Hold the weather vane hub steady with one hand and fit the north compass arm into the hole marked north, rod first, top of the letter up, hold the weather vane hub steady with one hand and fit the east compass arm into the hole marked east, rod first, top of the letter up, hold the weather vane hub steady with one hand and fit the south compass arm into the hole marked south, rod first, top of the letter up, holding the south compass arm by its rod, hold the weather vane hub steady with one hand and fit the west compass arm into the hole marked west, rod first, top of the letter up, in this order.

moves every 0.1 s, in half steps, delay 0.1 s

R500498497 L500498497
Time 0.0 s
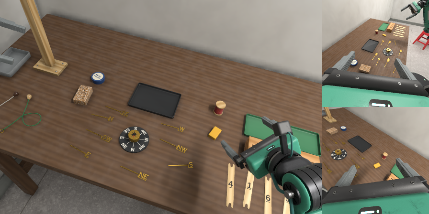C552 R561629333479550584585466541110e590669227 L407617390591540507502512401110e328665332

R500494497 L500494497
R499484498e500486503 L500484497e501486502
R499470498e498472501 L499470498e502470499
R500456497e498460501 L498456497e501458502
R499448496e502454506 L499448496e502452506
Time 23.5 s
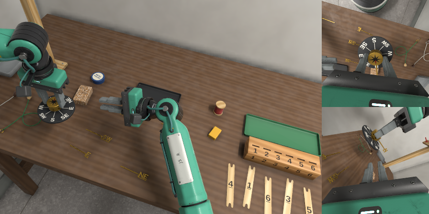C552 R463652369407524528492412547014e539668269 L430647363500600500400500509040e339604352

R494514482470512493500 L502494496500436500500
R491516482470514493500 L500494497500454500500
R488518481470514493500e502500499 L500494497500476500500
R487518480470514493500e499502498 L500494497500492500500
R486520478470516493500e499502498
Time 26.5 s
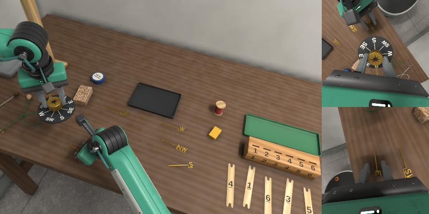C552 R445691349445578530548500588028e526677260 L430647363500600500406500466040e339605352

R502518496502500499496
R502508499502500499500
R502506499500500500496
hold
R501506502500502500496
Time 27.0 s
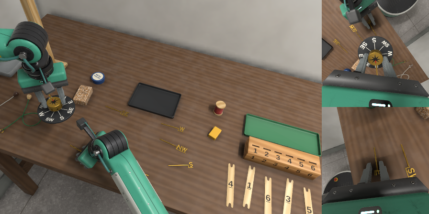C552 R445693348444577530548500588020e526677259 L430647363500600500406500466040e339605352

hold
R501506502502500499496
hold
R503506500500500497497
hold
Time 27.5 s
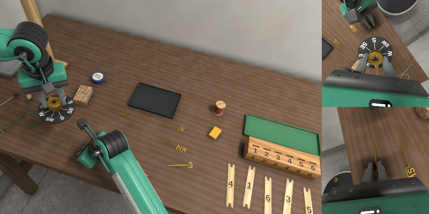C552 R445693348444577530548500588010e526677259 L430647363500600500406500466040e339605352

R502506503500502500497
hold
R501506502502500499497
hold
R502506499
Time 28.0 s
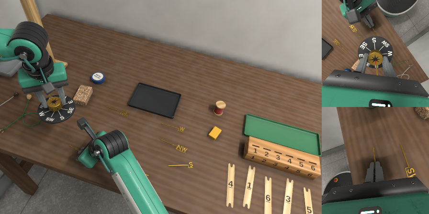C552 R445693349444577530548500588002e526677259 L430647363500600500406500466040e339605352

hold
hold
R502506499499500498506
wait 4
R503492500
R505478504502500499500
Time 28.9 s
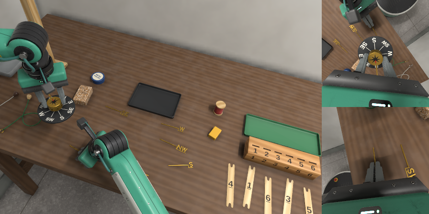C552 R445693349444577530548500588003e526677259 L430647363500600500406500466040e339605352

R506460511508494501500e504492515
R508452514512486503500e510488520
R508456514516478505500e520484520
R509462516522474506500
R509466518523474507500
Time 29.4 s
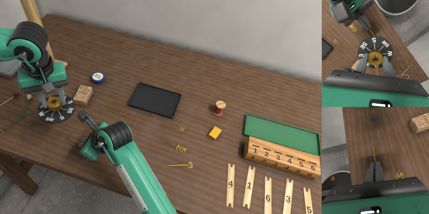C552 R447683353439573531536491593003e531674263 L430647363500600500406500466040e339605352

R509466518523476507500
R509466518525476506500
R510466520528476507500
R511468522528478507500
R513466523526478508500
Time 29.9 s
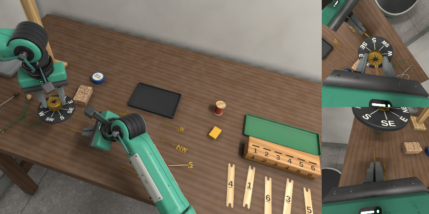C552 R450674359428561532515469594003e537670267 L430647363500600500406500466040e339605352

R511466524528478507500
R511468524528480507500
R510468523528482507500
R511470522529482505500e497494512
R510470523530482507500
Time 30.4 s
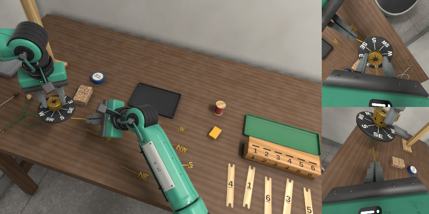C552 R453666366419549532500445584003e539667271 L430647363500600500406500466040e339605352

R509470521530482507500
R509470521532484506500
R507470520532486506500
R505474516532486506500
R502474516532486506500
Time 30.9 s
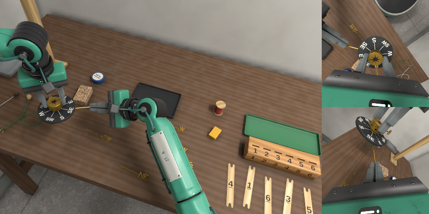C552 R455658373412535531492423563003e537665274 L430647363500600500406500466040e339605352

R504474515533488507500
R502476513533488507500
R500478510533488507500
R498480507533490507500
R495482504533492507500
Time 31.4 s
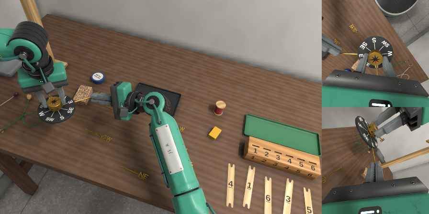C552 R455652377406519529491406534003e533666276 L430647363500600500406500466040e339605352

R490482500533492507500
R486484495530494507500
R483486491528496507500
R480488487518496504500
R485494486
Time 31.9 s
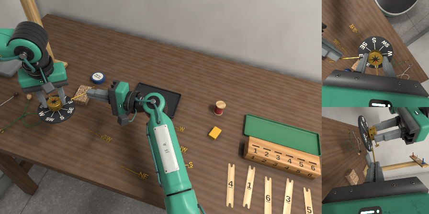C552 R452649377404506527496400506003e527668275 L430647363500600500406500466040e339605352

R493496490
R498498494
hold
hold
R502496496496500505500
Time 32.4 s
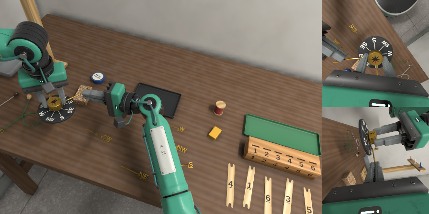C552 R450648376404506527495400505003e527668274 L430647363500600500406500466040e339605352

R502496496494500509500
R500498493496500508500
R496496491
R493496490
R493498490
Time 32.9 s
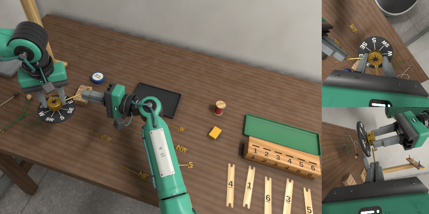C552 R449648375404502527500400508003e525670273 L430647363500600500406500466040e339605352

R493498490e488504497
R494496492
R495496494
R497498492
R497498492
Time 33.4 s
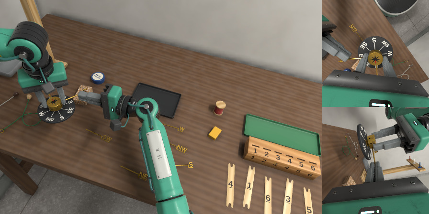C552 R447648374404502527500400508003e524671272 L430647363500600500406500466040e339605352

R497496492
R495496494 L503492498502498499500
hold
hold
R504498499
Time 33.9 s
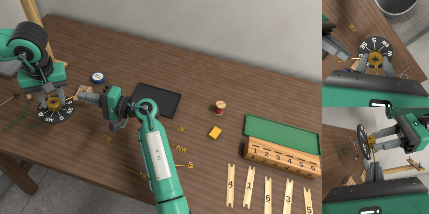C552 R447648374404502527500400508003e524671272 L430647363499600500406499465040e339605352

R510498503
R516498508
R516498508
R511498504
L500494497
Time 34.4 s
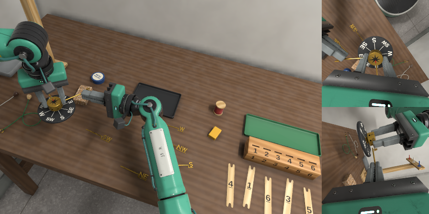C552 R450648376404502527500400508003e524670273 L431647363500600500406500465040e339605352

hold
hold
R498496494501498502500
R497496492501496502500
R494498492
R493498490
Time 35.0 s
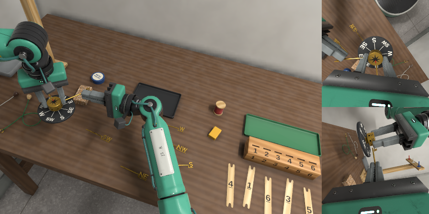C552 R449648375403501525501400508003e524670274 L430647363500600500406500465040e339605352

R493496490
R494496492
R497498492
R497498492
R497496492
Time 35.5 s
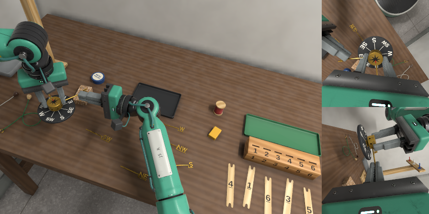C552 R447648374403501525501400507003e524670273 L430647363500600500406500465040e339605352

R495496494
hold
hold
hold
R498496494502500499500
R496496491
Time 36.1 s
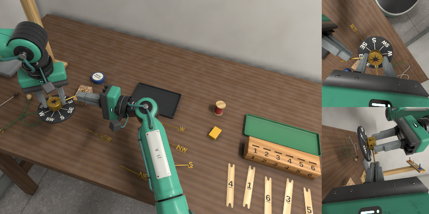C552 R446648373403501525501400507003e523670272 L430647363500600500406500465040e339605352

R493496490
R492498489
R492498489
hold
hold
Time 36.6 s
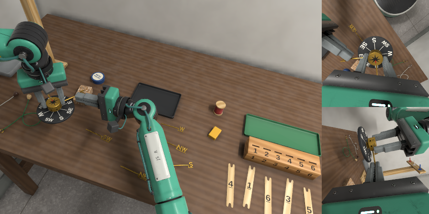C552 R445648372403502526500400507003e523671271 L430647363499600499406499465040e339605352

R500496497
R506496501
R504498502
R503498500
hold
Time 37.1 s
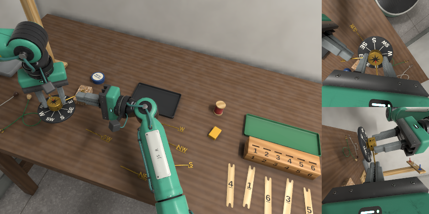C552 R446648373403501525500400507003e523670273 L430647363500600500406500465040e339605352

hold
R501500494
R501502494
R499500496
R498496497
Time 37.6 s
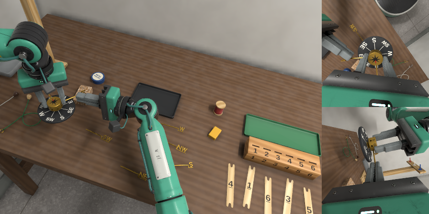C552 R446648373403501525500400507003e523671272 L430647363500600500406500465040e339605352

hold
R499494496
R501494494
R501496494
R500498493
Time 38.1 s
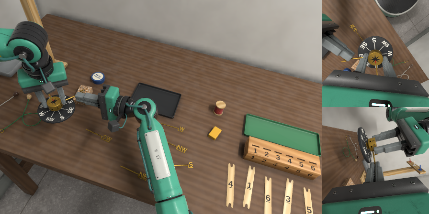C552 R445648372403502525500400507003e523671272 L430647363500600500406500465040e339605352

R501500492
R500500493
R498500494
R496500495
hold
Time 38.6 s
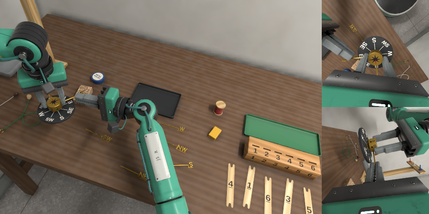C552 R445648372403501525500400507003e523671272 L430647363500600500406500465040e339605352

R495498496
R495496496
hold
R500496493
hold
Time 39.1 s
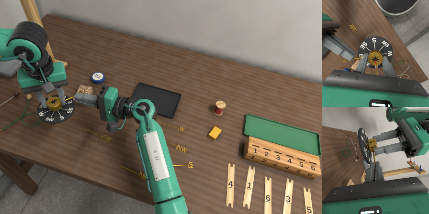C552 R445648372403502525500400507003e523671272 L430647363500600500406500465040e339605352

hold
hold
R500498497
R502498499502498499511
R503496498
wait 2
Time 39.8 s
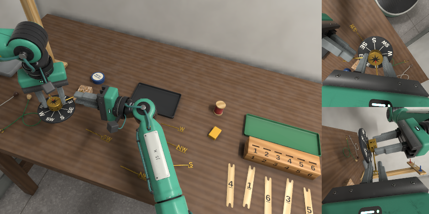C552 R445648372403502525500400506014e524671272 L430647363500600500406500465040e339605352

R502496496
R510496490
R522496483
R545496483
R566498490498500501500 L502494496501498502500
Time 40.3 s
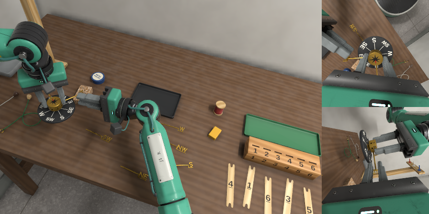C552 R450648370403502525499400506014e527671270 L430647363500600500406500465040e339605352

R572500498494500499500 L502494496501482502500
R567500502486498495500 L500492497500462500500
R553502500478498491500 L500492497500442500500
R542506496470500487522 L500494497502428499500e500502500
R541510491466500485500 L500494497502422499500
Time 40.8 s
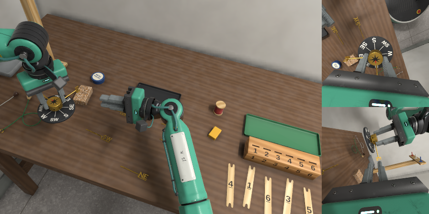C552 R466649370403512523494403523017e539667269 L430647363500600500430500429040e339606352

R545512486468500484500e539478505 L500492497500422500500
R549514483469502486500 L502494496500422500500
R554516479466504485500 L502494496501422502500
R556518475468504484500 L502494496501422502500
R559520472468504484500 L502494499502424499500e500502500
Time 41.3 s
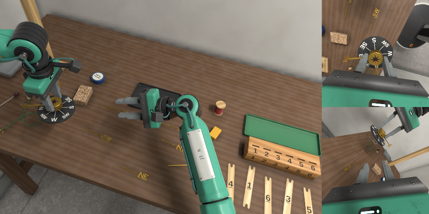C552 R480654365407532518482417553036e552661268 L431647363500600500498500400040e340607352

R561522471468506484500 L500494497502436499500
R563522470469508483500 L500492497500452500500
R563524470471508485500 L502492496500476500500
R564526469471510485500
R563526467469510483500 L500494497501498502500
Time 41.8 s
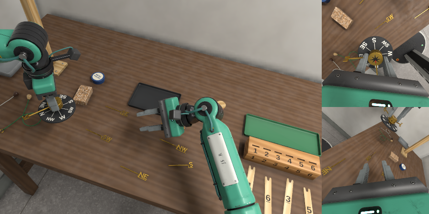C552 R497661357414550513477440577036e565655262 L431647363500600500534500406040e339608352

R562526466471510482500
R560530467471512482500 L500494497500500500500
R560532467471514482500
R559530468474514482500
R557532469474516482500
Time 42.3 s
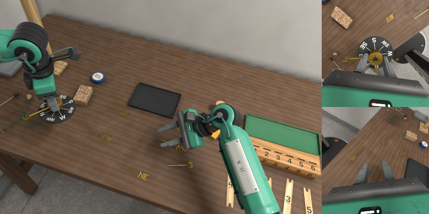C552 R514669348425566506479468592036e575649255 L431647363500600500535500406040e340608352

R551534471474516479500
R547534472474516479500
R542534476477518480500
R539534478478518481500e506496495
R533538480484514485500
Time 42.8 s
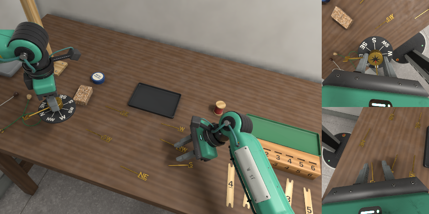C552 R527680342439579500492494600036e579646251 L431647363500600500535500406040e340608352

R528540484490508490500
R519534488495504494500
R507524492
R502512496
hold
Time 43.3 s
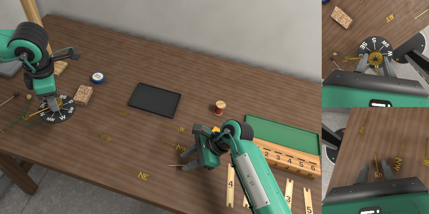C552 R531688339443582498496499600036e580646249 L431647363500600500535500406040e340608352

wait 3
R499498498
hold
R499498498
hold
hold
R500506497498498501496
R500516497
R500522500500498500496
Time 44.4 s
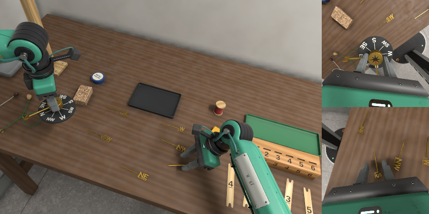C552 R531689340442582497496500600032e579647249 L431647363500600500535500406040e340608352

R500520500
R500514497500500500496
R500508497
R499504498500500500496
hold
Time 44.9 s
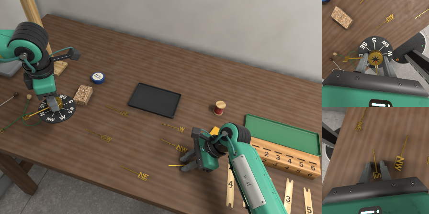C552 R531693340442582497495500600021e578648250 L431647363500600500535500406040e340608352

R499504496500500500496
hold
R500504493498498501496
hold
R498504494499500498496
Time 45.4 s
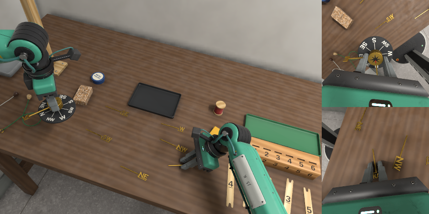C552 R531693340442581497494499600013e578648250 L431647363500600500535500406040e340608352

hold
R498504494499500498497
hold
R498504494498500501497
hold
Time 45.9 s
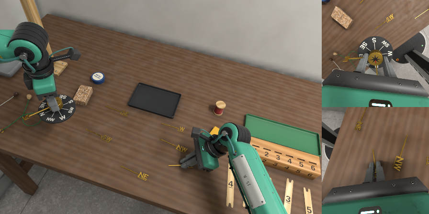C552 R531693340442582497495499600003e578648250 L431647363500600500535500406040e340608352

hold
hold
hold
R499504496499500498506
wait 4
R498492497
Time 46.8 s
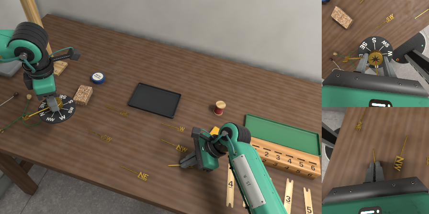C552 R531693340442582497495500600003e578648250 L431647363500600500535500406040e340608352

R492478499500498500500
R480460510506496505500
R469452519513492510500
R463454521518488514500
R459460521521484517500
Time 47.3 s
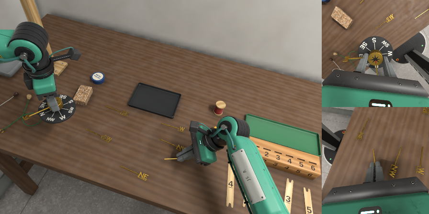C552 R525684344437578500489491599003e577647253 L431647363500600500535500406040e340608352

R455464524525484519500
R453464528527486519500
R449462529526486518500
R445462530528486517500
R441462532528488517500
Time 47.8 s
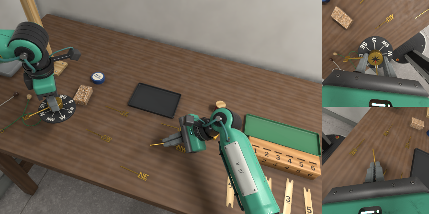C552 R511674352425565508479464591003e572651258 L431647363500600500535500406040e340608352

R441464532528488517500
R439464532529488515500e458522527
R437464533529490515500
R436466531529492515500
R436466531531492514500
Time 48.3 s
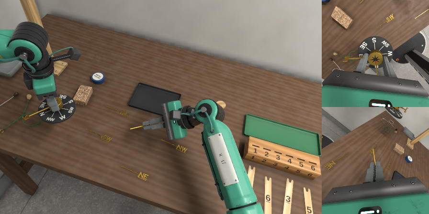C552 R494664362415550516477437575003e561656265 L431647363500600500535500406040e340608352

R435468530531492514500
R435468530531494514500
R435470527532496513500
R435470524532496513500
R437470523532496513500
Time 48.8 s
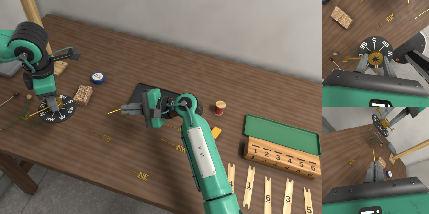C552 R476656371409533523482416551003e549661271 L430647363500600500535500406040e340608352

R440472520534498512500
R442476516534498512500
R444478512532498513500
R449478509532500513500
R452480503533502510500e445524497
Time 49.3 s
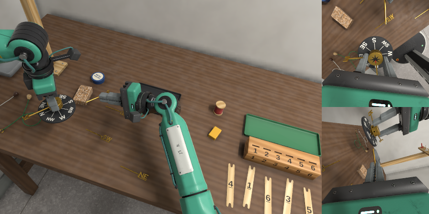C552 R460650377405514529492402521003e536666274 L430647363500600500535500406040e340608352

R452484496529504508500
R454486492522502506500
R466490488512500503500
R479494489504500502500
R491498492
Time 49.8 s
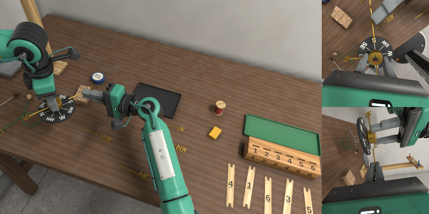C552 R449648376406505533496400504003e526670272 L430647363500600500535500406040e340608352

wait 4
R502498496
R504498495
hold
hold
hold
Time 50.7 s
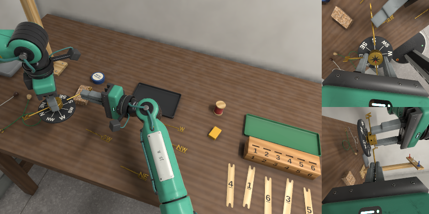C552 R449648375406505533496400504003e527670272 L430647363500600500535500406040e340608352

R496498495500502503500
R492498493501502504500
R491496492
R493496490
R493498490
R496498491
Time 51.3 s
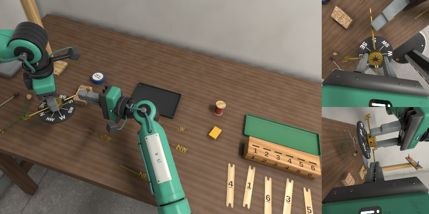C552 R447648374406503533498400504003e525671270 L430647363500600500535500406040e340608352

R497496492
R497498492
R495498494
R495496494
hold
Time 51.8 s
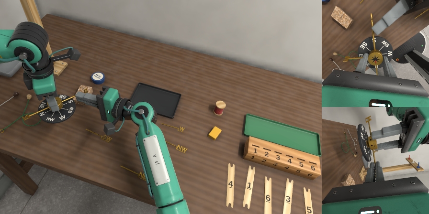C552 R445648373406503533498400504003e525672270 L430647363500600500535500406040e340608352

hold
hold
R498498494
R494500489
R492498489
R492498489
